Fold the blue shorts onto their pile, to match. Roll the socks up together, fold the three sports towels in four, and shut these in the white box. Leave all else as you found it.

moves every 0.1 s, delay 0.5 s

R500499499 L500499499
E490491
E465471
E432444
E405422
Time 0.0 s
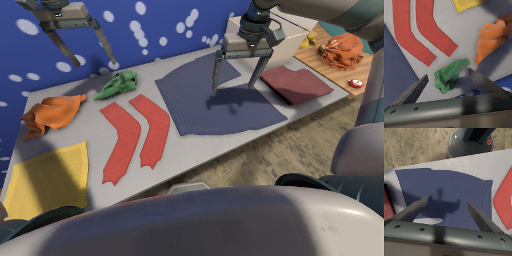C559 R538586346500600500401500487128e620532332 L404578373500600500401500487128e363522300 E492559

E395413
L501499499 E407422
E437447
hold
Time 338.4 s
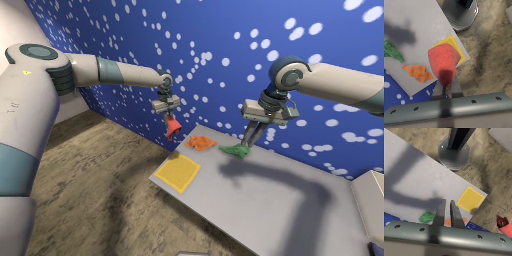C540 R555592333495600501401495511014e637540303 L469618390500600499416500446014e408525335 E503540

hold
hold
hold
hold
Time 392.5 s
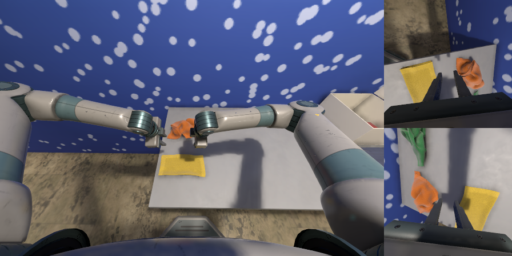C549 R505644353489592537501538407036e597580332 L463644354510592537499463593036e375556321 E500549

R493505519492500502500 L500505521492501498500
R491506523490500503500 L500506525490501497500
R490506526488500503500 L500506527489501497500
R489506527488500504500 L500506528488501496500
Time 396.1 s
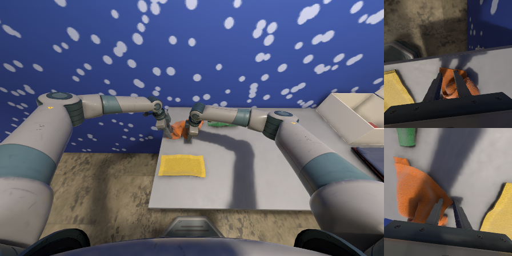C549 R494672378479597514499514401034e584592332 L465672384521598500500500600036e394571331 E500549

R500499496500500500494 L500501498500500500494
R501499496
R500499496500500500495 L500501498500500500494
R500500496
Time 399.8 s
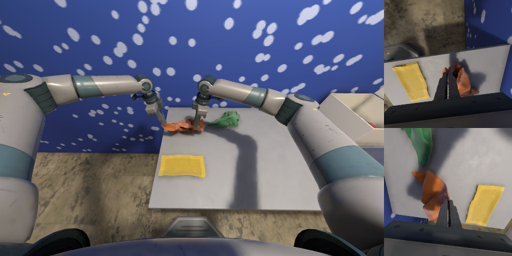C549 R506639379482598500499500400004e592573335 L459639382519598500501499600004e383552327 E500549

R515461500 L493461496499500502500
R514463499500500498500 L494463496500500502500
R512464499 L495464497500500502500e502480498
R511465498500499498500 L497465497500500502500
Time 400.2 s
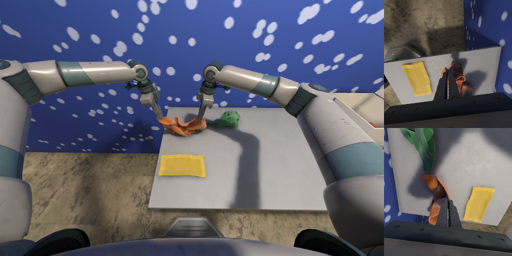C549 R513624379484599500499500400004e596564335 L456624381517599501501499600004e381542325 E500549

R510465498499500498500 L497465497500500502500
R509465498500500498500 L498465496500500502500
R508465498500500498500e500477499 L497464497500500502500
R508464497500500498500 L497464496500500502500
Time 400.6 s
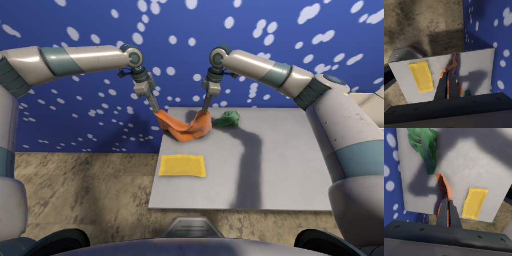C549 R517611380485599500499500400004e599557335 L454611380515599500500500600004e380536323 E500549

R508464496499500498500 L498464496500500502500e507480499
R508464496500500498500 L498464496500500502500
R508466496500500498500 L498465496500500502500
R507468496500500498500 L498467497500501502500
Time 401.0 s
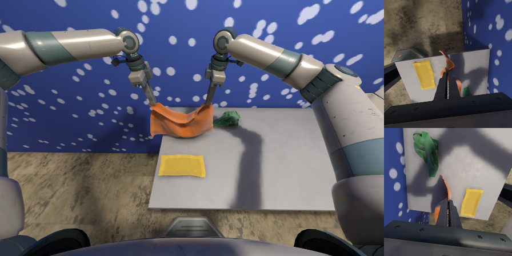C549 R521599379488599500499500400004e600549335 L452599379512599500500500600004e381529322 E500549

R506469496499500498500e496477498 L498469497500501502500
R505471496500500498500e498473496 L498472497500500502500
R505474496e499473495 L498474497
R505478496500500499500e500479495 L499477497500500501500
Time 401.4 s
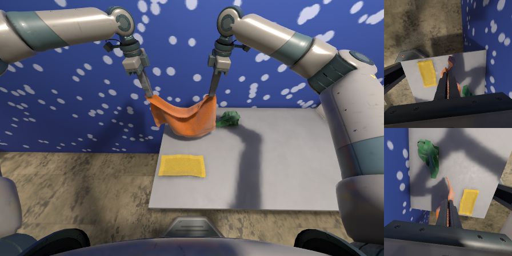C549 R523586379490599500499500400004e600541334 L451586378510599500500500600004e382522320 E500549

R504481497500500499500e497483497 L500481497500500501500
R503488498e498490498 L500488498
hold
R501498499
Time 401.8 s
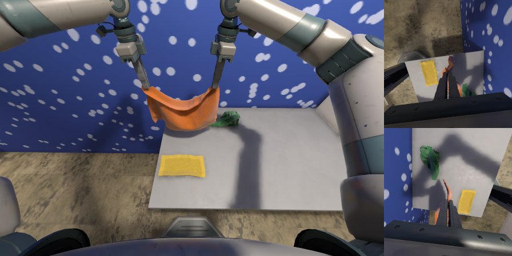C549 R525576377492600500499500400004e599532332 L450576378508600500500500600004e383517319 E500549

hold
hold
hold
hold
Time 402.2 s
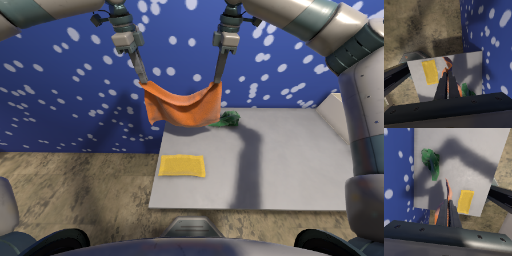C549 R526571377493600500499500400004e599527331 L450571378507600500500500600004e384515319 E500549

R500499498
hold
hold
R501499498
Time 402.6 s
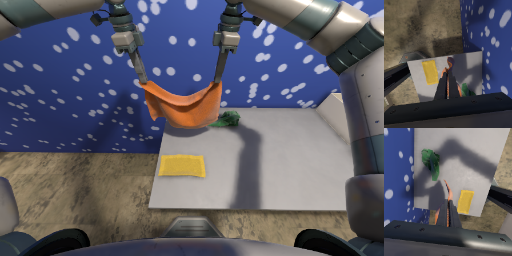C549 R526571377493600500499500400004e599527331 L450571377507600500500500600004e384515319 E500549

hold
hold
hold
hold
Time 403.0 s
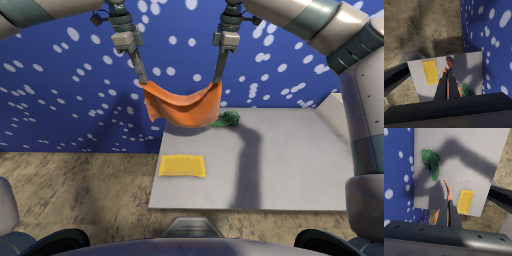C549 R526571377493600500499500400004e599527331 L450571377507600500500500600004e384515319 E500549

hold
hold
hold
hold
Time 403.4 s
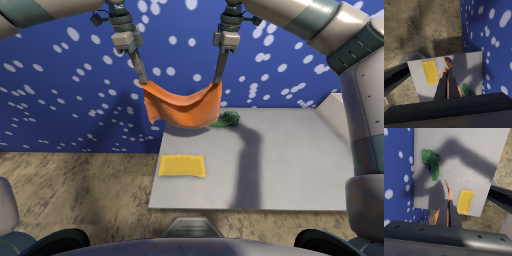C549 R526571377493600500499500400004e599527331 L450571377507600500500500600004e384515319 E500549

hold
hold
hold
hold
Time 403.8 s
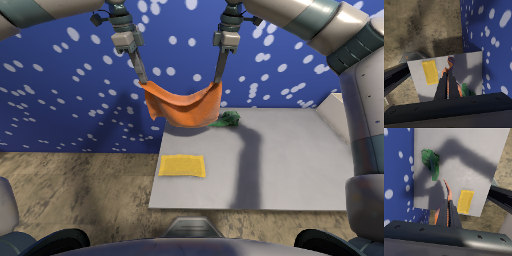C549 R526571377493600500499500400004e599527331 L450571377507600500500500600004e384515319 E500549

hold
hold
hold
hold
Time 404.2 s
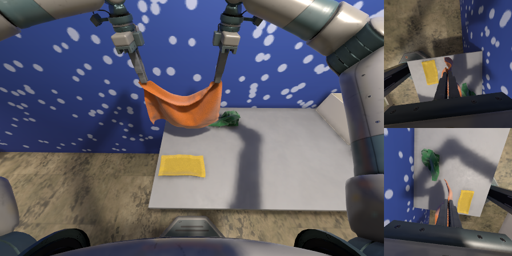C549 R526571377493600500499500400004e599527331 L450571377507600500500500600004e384515319 E500549

hold
hold
hold
hold
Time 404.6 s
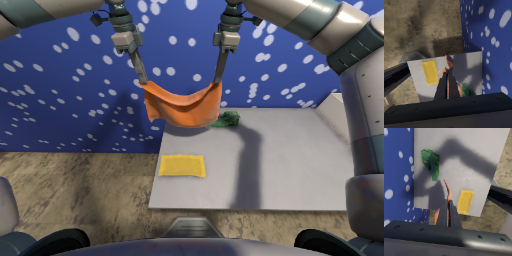C549 R526571377493600500499500400004e599527331 L450571377507600500500500600004e384515319 E500549

hold
hold
hold
hold
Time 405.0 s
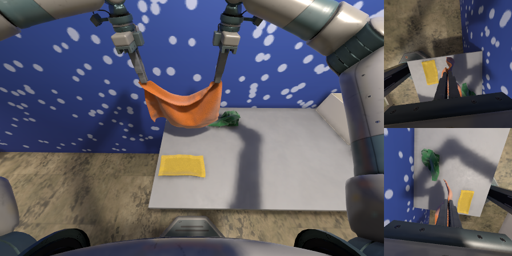C549 R526571377493600500499500400004e599527331 L450571377507600500500500600004e384515319 E500549

hold
hold
hold
hold
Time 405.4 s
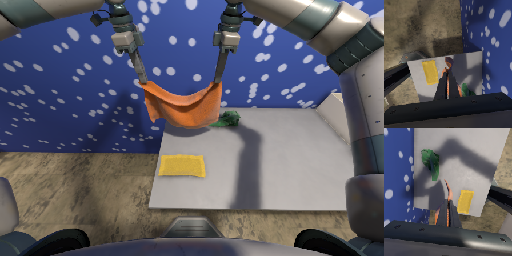C549 R526571377493600500499500400004e599527331 L450571377507600500500500600004e384515319 E500549

hold
hold
R505502499 L500502499
R509505499500500499500 L500505500500500501500
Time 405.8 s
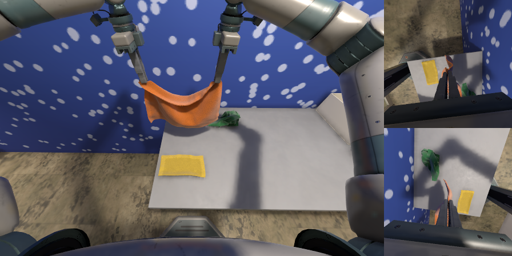C549 R526571377493600500499500400004e599527331 L450571377507600500500500600004e384515319 E500549

R515508500 L500509500
R517510501500500498500 L500510501500500502500
R519511501 L499511501
R518511500500500498500 L499510501501500502500
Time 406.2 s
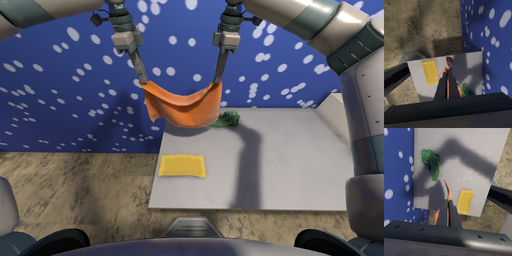C549 R527571377493600500499500400004e600527331 L450571378507600500500500600004e384515319 E500549

R516510500 L498510500
R513508499 L499508500
R508504499500500499500 L499505499500500501500
R504501499 L500501499
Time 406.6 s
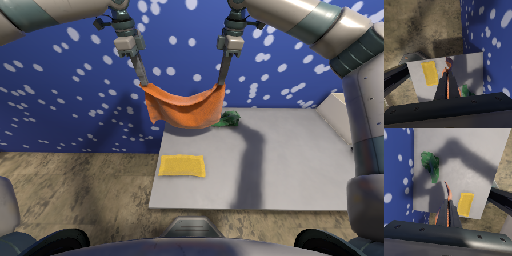C549 R532575378495600500499500400004e603529330 L450575378505600500500500600004e384516320 E500549

hold
hold
hold
hold
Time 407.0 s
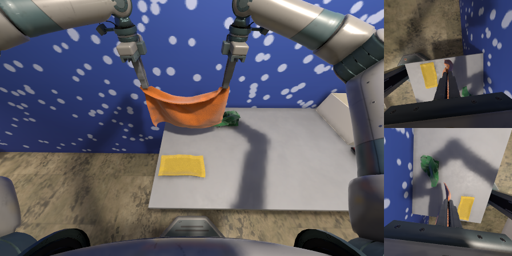C549 R537578378496600500499500400004e607531329 L449579379504600500500500600004e384518320 E500549

hold
B500498500
B500492500
B500484500
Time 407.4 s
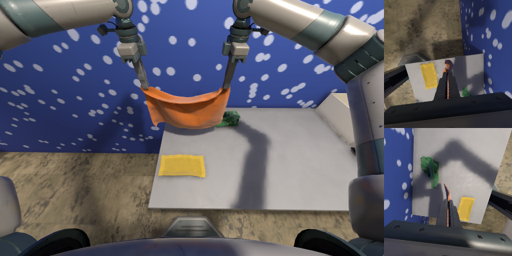C549 R537578378497600500499500400004e607531329 L449578379503600500500500600004e384518321 E500549

B500475500
B500468500
B501461500
B501455500
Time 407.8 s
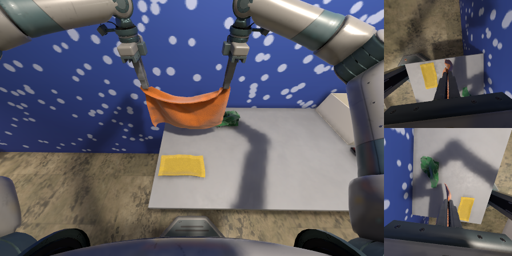C549 R538578378497600500499500400004e607531329 L449579379504600500500500600004e385518321 E500549

B501449501
B500444501
B501440500
B501436500
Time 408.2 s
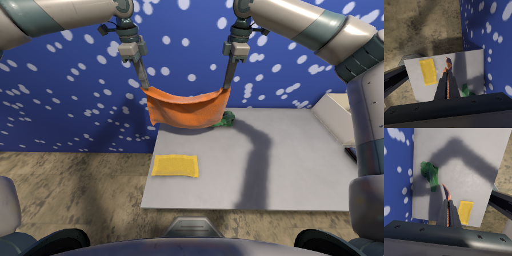C549 R538578378497600500499500400004e605531329 L450578379503600500500500600004e383518321 E500549

B501432500
B500430500
B501429500
B501428500
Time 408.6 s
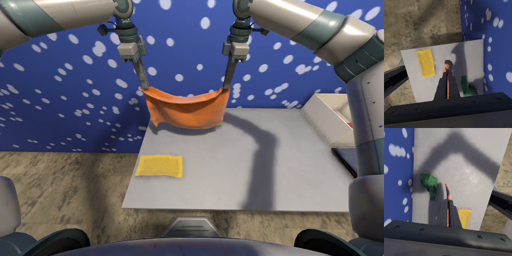C549 R537578378497600500499500400004e607531329 L449579379504600500500500600004e385518321 E500549

B501428500
B501429501
B501431501
B500434500
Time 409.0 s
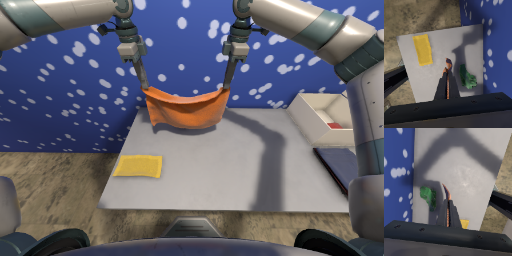C549 R537578378497600500499500400004e606531329 L449578379503600500500500600004e384518321 E500549

B500438500
B501442500
B501447500
B501453500
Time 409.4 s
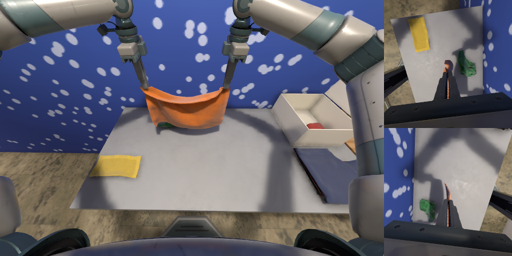C549 R537578378496600500499500400004e603531329 L449578379503600500500500600004e380518320 E500549

B500459500
B500466500
B500473500
B501481500
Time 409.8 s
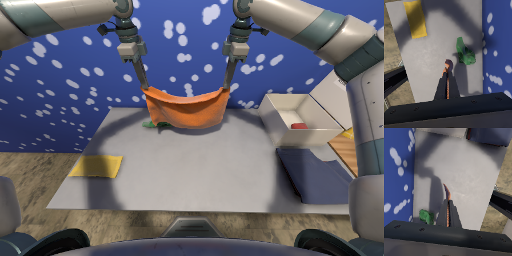C549 R537578378496600500499500400004e606531329 L449578379503600500500500600004e384518321 E500549

B500488500
hold
hold
hold
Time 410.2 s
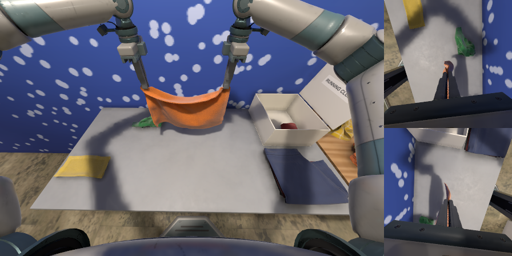C549 R537578378496600500499500400004e606531329 L449578379503600500500500600004e383518321 E500549

hold
hold
hold
hold
